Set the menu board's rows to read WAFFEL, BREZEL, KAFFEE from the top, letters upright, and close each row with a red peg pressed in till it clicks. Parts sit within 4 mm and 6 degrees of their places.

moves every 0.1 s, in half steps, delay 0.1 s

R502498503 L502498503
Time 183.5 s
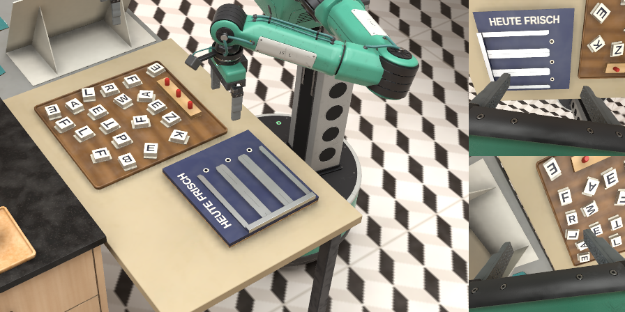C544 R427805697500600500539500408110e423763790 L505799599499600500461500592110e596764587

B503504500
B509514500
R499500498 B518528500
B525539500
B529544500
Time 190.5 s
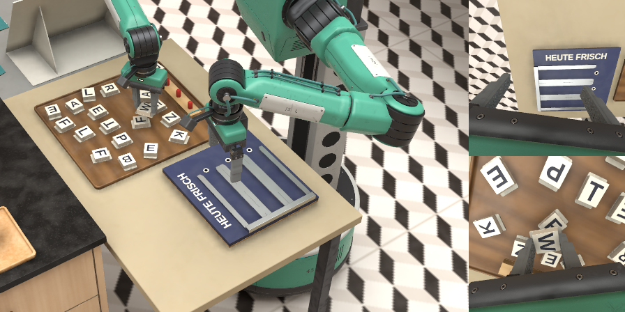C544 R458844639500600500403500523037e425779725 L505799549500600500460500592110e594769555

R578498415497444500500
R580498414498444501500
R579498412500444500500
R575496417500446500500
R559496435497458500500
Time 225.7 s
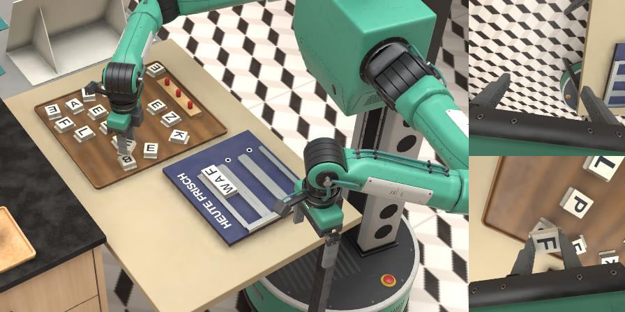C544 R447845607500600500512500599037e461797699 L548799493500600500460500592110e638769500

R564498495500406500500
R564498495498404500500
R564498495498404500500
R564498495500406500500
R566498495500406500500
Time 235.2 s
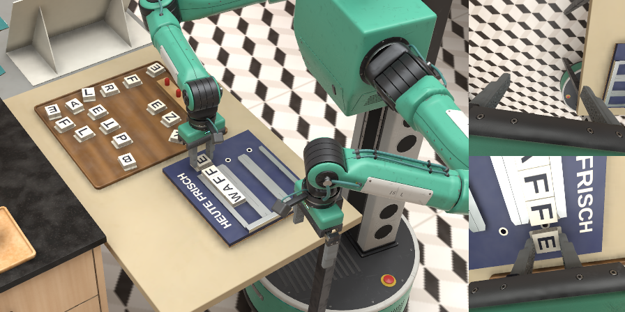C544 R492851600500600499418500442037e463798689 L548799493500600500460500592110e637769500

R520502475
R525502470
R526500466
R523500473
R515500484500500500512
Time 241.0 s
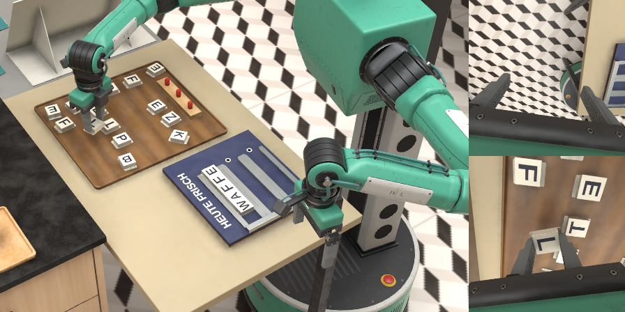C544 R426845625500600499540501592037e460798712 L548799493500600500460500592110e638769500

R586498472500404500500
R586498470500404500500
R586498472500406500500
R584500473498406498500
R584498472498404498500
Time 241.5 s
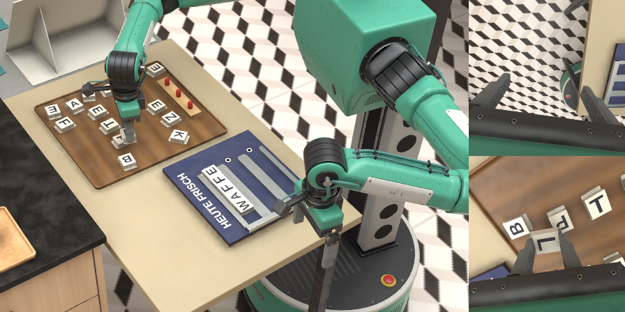C544 R448845617499600499455500589037e460797709 L548799493500600500460500592110e638769500

R586498472500404500500
R586498472500404500500
R586498472500404500500
R586498472500404500500
R584498472498404500500
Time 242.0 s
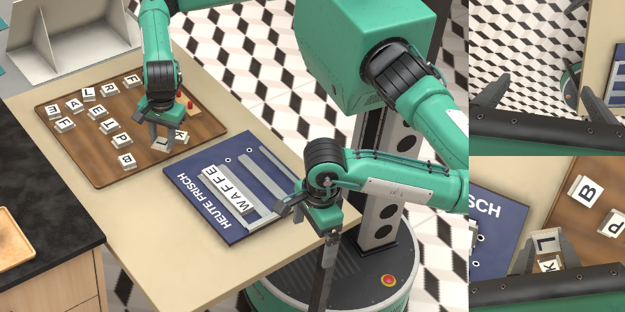C544 R471845609499600500402500521037e461796700 L548799493500600500460500592110e638769500

R584500472498404500500
R582502473500408500500
R562510482500432500500
R538516490500456500500
R517512497500480498500
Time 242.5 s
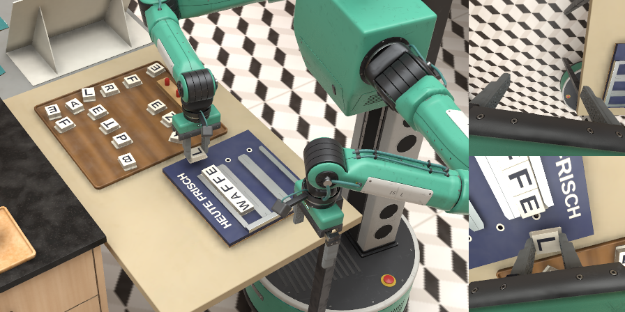C544 R490846602500600499415499448037e462796691 L548799493500600500460500592110e637769500

hold
R502498502498500500500
R502498502
hold
R502500502
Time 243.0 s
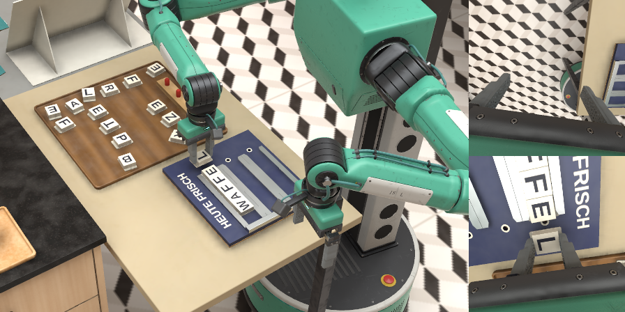C544 R491848601500600499418499443037e462797691 L548798493500600500460500592110e637769500

R502508500
R504518499
R505518495
R508510491
R513504484
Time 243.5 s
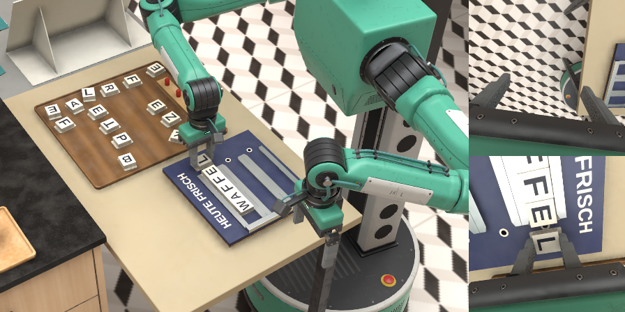C544 R492851600500600499418500443037e463799689 L548799493500600500460500592110e637769500

R520500477
R525500470
R526500466
R521498473
R513498484
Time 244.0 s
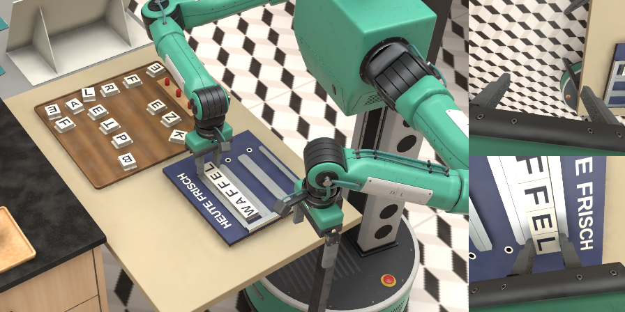C544 R497851593500600499418500443037e465799680 L548799493500600500460500592110e637769500

R507498495
R504498499500500500512
hold
hold
hold
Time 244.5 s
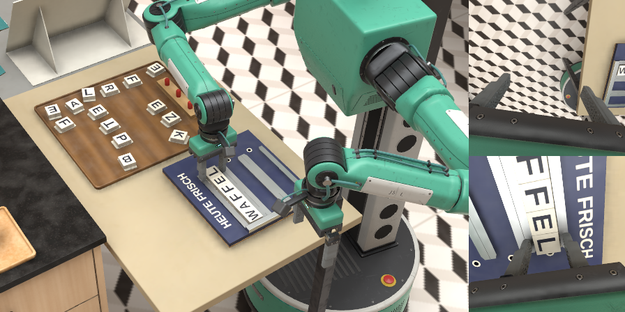C544 R499851591500600499418500443049e466799678 L548798493500600500460500592110e637769500

hold
hold
R500484502
R497472504500498500500
R487474506500488500500
R468486511500474500500
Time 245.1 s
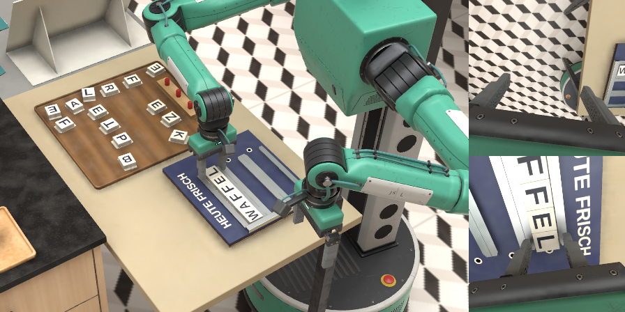C544 R498848591500600499419500442049e465797679 L548799493500600500460500592110e637769500

R434494519500450500500
R404498526498428502500
R393498531498418502500
R391498532500416500500
R391498530500414500500
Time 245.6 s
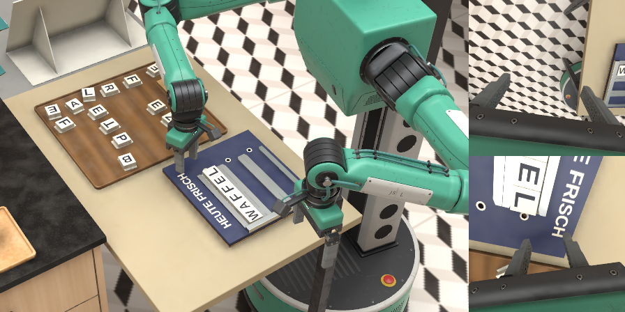C544 R477847596500600499462499407049e461792690 L548798493500600500460500592110e637769500

R392498528500416502500
R389498530500414502500
R396500529500418502500
R421506523500438502500
R453510514500460502500
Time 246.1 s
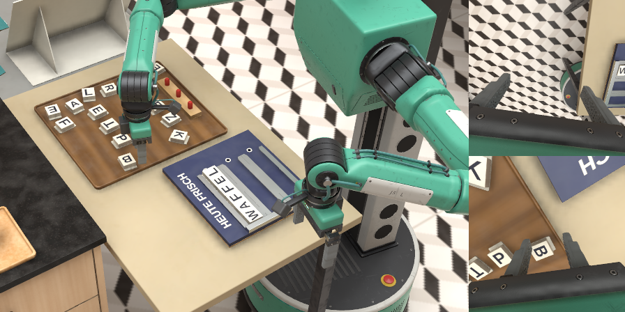C544 R448847604500600499536499407049e460789697 L548798493500600500460500592110e638769500

R480506509500482500500
R495502505500494500500
R500498502
hold
R502500502
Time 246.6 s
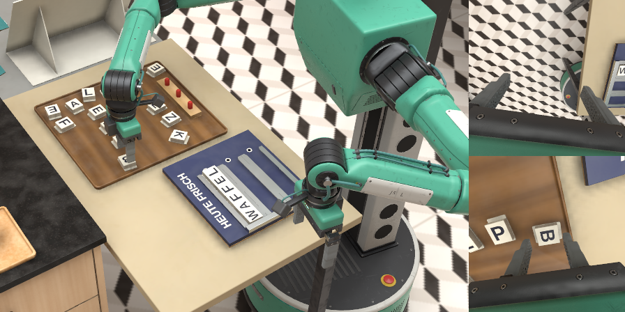C544 R444849605501600499547499412049e460790697 L548799493500600500460500592110e638769500

R504514503
R504528503500498502500
R502530500
R500522500
R502510502
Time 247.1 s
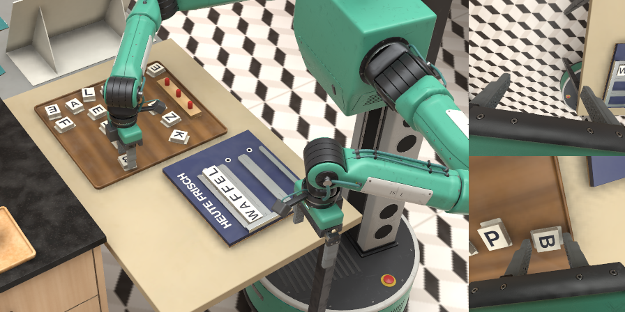C544 R444854604500600499548500412049e460793697 L548799493500600500460500592110e638769500

hold
R502498502
R500498502500500500479
hold
R502498502
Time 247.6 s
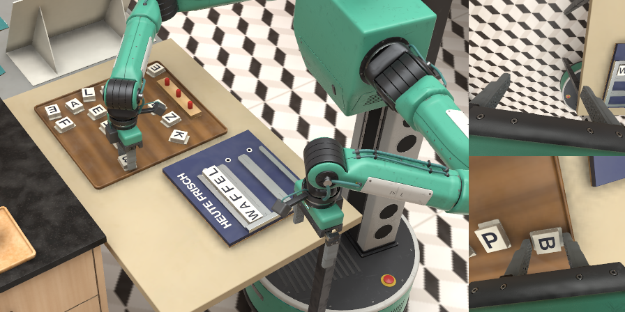C544 R444855605500600499548500412037e460793697 L548799493500600500460500592110e638769500

hold
hold
hold
R502472502
R504448503
R517446505498510500500
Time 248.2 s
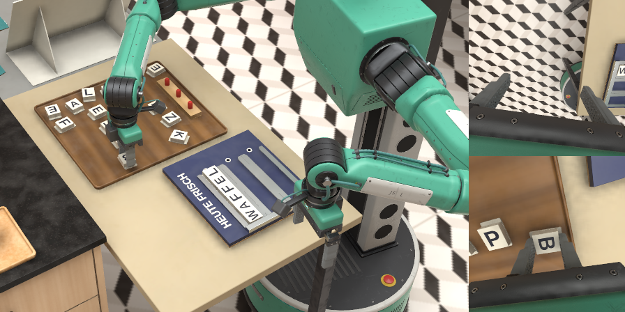C544 R444850605500600499548500412037e460790697 L548799493500600500460500592110e638769500

R539462507500526500500
R575478511500552498500
R607488512500572498500
R623496515500584498500
R625498515500586498500
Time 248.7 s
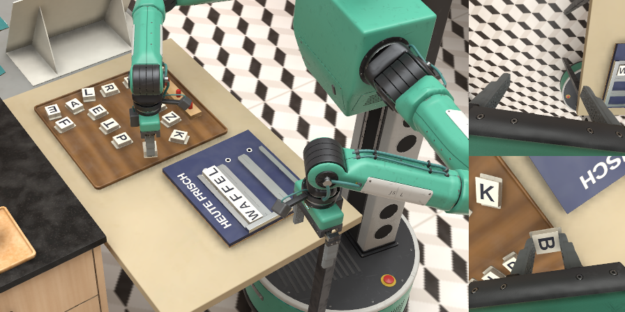C544 R465844607499600499499499400037e459790700 L548798493500600500460500592110e638769500

R625498517500586498500
R625500517500584498500
R625500515500584498500
R621504514500582498500
R591510511500562498500
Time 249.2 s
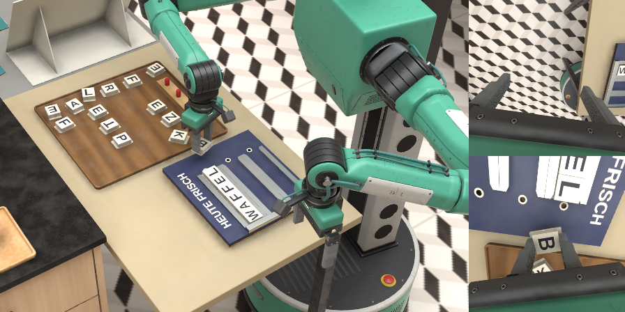C544 R498845610499600499430499429037e461795696 L548798493500600500460500592110e637769500

R558516508500540500500
R526512504500520500500
R510504504
hold
hold
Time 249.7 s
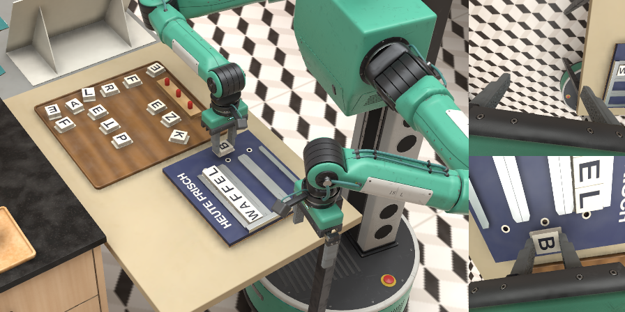C544 R505847611500600499418499443037e462798693 L548799493500600500460500592110e637769500

R502510500
R502520498
R505520497
R507512493
R513506484
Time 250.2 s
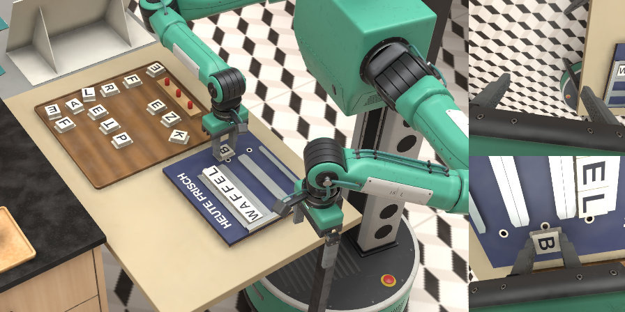C544 R506851610500600499418499443037e462800692 L548799493500600500460500592110e637769500

R518500475
R526500468
R526500466
R523500473
R515500484498500500512
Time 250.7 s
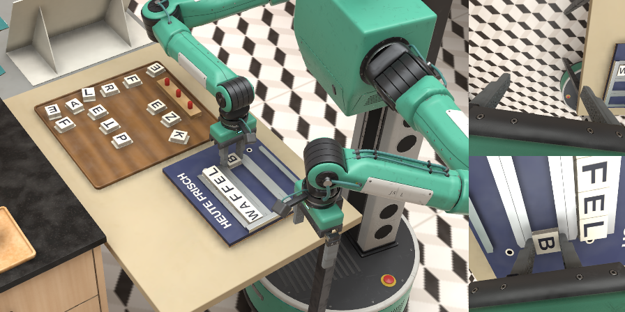C544 R512851602500600500418499443037e465800682 L548799493500600500460500592110e637769500

hold
hold
R502498502500500500500
hold
hold
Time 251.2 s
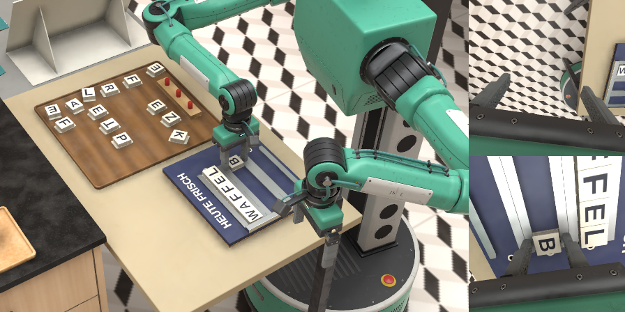C544 R512852601500600499418499443049e465801681 L548798493500600500460500592110e637769500

hold
hold
R500482502
R497468504500502500500
R488472512500514500500
R473486528500532500500
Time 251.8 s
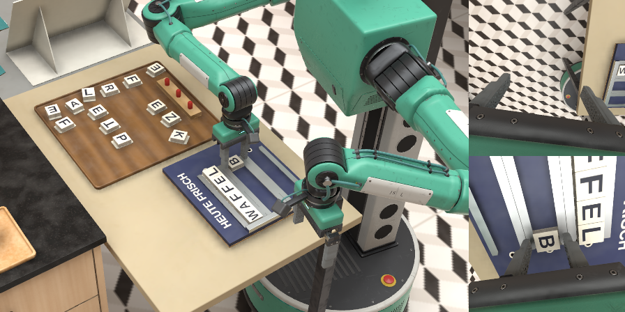C544 R512848601500600499417499444049e464798682 L548799493500600500460500592110e637769500

R445494552500560500500e484512570
R419498574500586500500
R406500586500600498500
R407498584500602500500
R407498582502602500500
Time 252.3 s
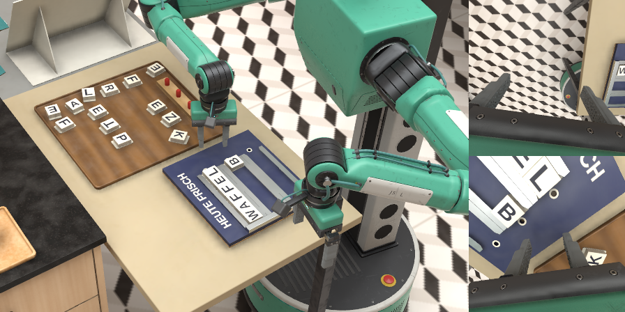C544 R493847617501600499400501509049e461801708 L548798493500600500460500592110e637769500

R407498584502602500500
R407500584500600500500
R407500584500602500500
R407500584500602500500
R407498582502600500500
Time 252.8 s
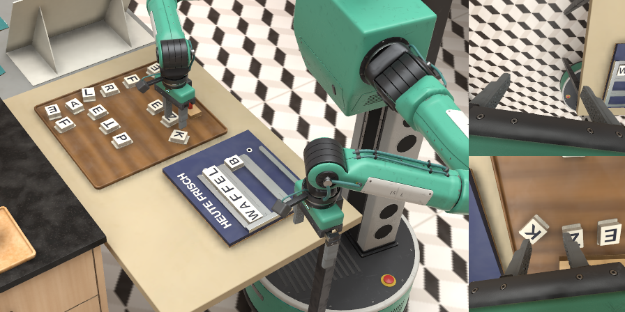C544 R468847639500600499449501586049e464801735 L548798493500600500460500592110e638769500

R407498582502600500500
R407498584500602500500
R407500584500602500500
R407500584502602500500e518490548
R407500584502600500500e516488539
